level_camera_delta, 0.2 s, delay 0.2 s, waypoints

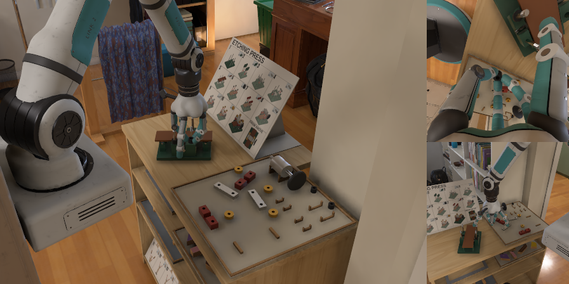R -71 703 1087, 0 100 -1, 100 0 1, 12, tips 0 -13 147, 99 -32 140, 8 11 146, -9 12 147, -89 -29 145. Base. Camera 842, 0 55 83, 100 1 0

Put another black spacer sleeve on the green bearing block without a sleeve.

R465472601502498500488t500516490i493503503m491488491r509486491l500500500 B500500500
